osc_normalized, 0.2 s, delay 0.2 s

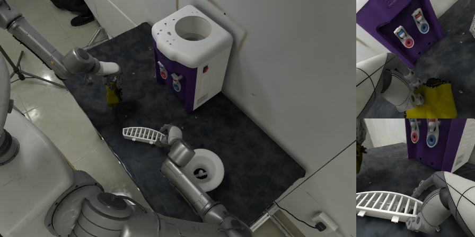R 481 -26 28, -21 53 -82, 93 36 0, 40, tips 14 21 134, 25 79 136, 6 76 135, -11 71 131. L 512 256 135, 1 1 -100, -93 37 0, 10, tips 15 -29 135, 26 -54 136, 10 -56 137, -11 -52 131. Base. Camera 100 -424 1088, 41 32 -85, 64 -77 1

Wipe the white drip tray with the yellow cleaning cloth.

[0.000, 0.000, 0.000, 0.000, 0.000, 0.000, 0.51, 0.000, 0.000, 0.000, 0.000, 0.000, 0.000, 0.000, 0.000, 0.000, 0.000, 0.000, 0.000, -0.222, -0.195, -0.049, 0.003, -0.003, -0.319, 1.00, 0.000, 0.000, 0.000, 0.000, 0.000, 0.000, 0.000, 0.000, 0.000, 0.000, 0.000, 0.000, 0.000, 0.000, 0.000]
